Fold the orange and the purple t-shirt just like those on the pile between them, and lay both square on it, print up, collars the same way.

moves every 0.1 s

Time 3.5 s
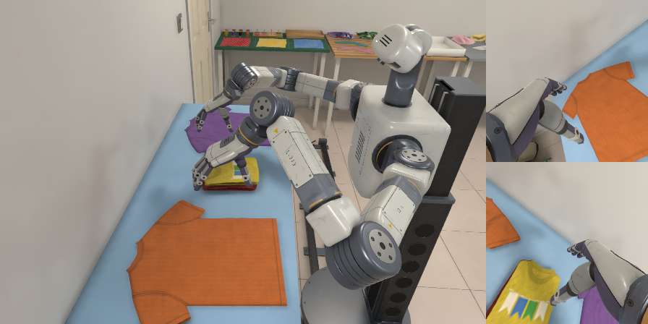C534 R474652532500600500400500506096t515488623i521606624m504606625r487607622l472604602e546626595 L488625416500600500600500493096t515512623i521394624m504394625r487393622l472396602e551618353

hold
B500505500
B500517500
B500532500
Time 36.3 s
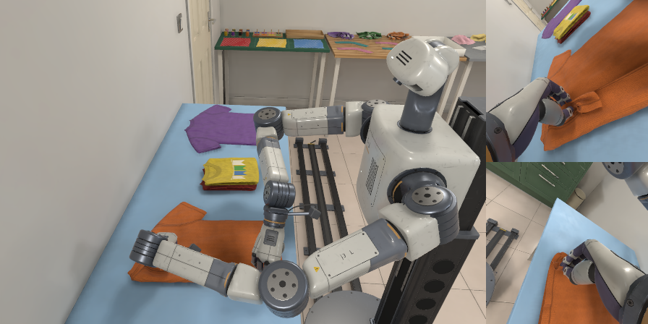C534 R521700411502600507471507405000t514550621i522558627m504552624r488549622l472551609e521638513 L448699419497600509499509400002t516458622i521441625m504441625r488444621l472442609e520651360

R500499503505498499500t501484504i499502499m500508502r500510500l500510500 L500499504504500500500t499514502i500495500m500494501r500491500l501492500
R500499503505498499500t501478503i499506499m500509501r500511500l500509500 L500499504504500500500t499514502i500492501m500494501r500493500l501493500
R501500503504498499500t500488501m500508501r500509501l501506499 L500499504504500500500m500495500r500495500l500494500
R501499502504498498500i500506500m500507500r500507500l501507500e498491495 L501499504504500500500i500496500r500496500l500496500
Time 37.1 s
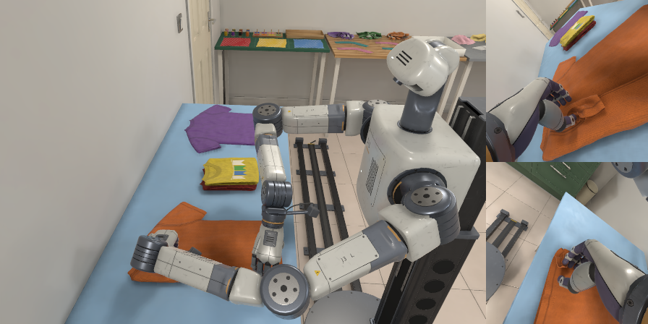C534 R521699414505598518476519405026t515526624i521567625m504567625r487568621l472569609e520632510 L448698423497598520499520402029t515475625i521431626m504431625r488430621l473429609e521654360

L500500501
hold
hold
hold
R500500502 L500501502
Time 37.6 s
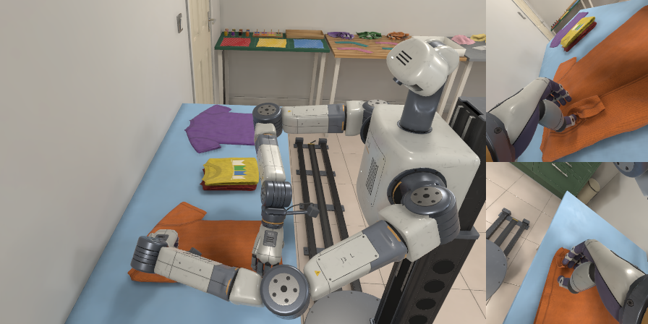C534 R521699414505598520477521405026t515526624i521567625m504567625r488568621l472570609e519632509 L448698423497598521499521402029t515475625i521431626m504431625r488430621l473429609e521654360

R500501504 L500501504
R500501505 L500502506
R501501506 L500501506
R501501506 L500501506
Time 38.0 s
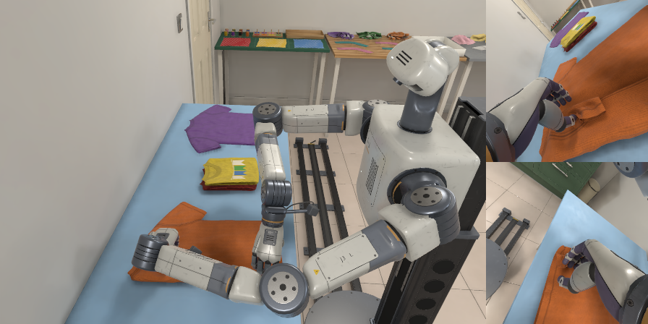C534 R521699416505598520477521405026t515526624i521567625m504567625r488568621l472570609e520632511 L448699425497598521499521402029t515476625i521431626m504431625r488430621l473429609e521654362

R500501506 L500501506
R501500506 L500501507
R501500507 L500500508
R502500507 L500500508
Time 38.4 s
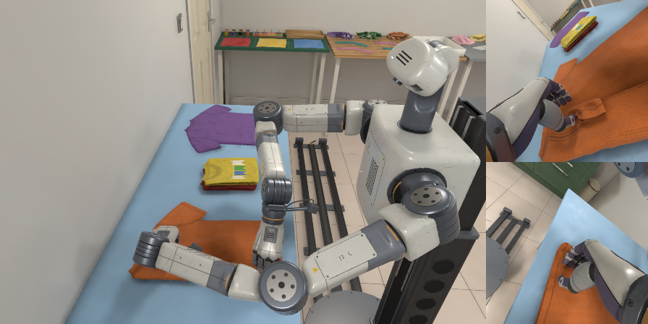C534 R522699419505598520477521405026t515526624i521567625m504567625r488568621l472570609e520632514 L448699428497598521499521402030t515476625i521431626m504431625r488430621l473429609e520654363

R502500508 L500500509
R502500508 L500500509
R502500507 L500500508
R501500504 L500500505t501500499
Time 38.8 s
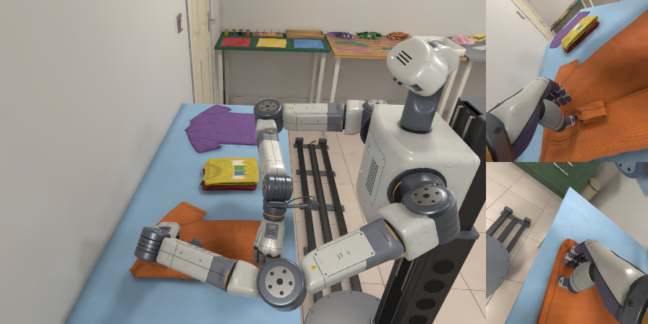C534 R522699422505598520477521405026t515526624i521567625m504567625r488568621l472570609e521632517 L448699431497598521499521402030t515476625i521431626m504431625r488430621l473429609e520654365

hold
L500500501
hold
hold
R500498500 L500498500t500500501m500499500l500499500
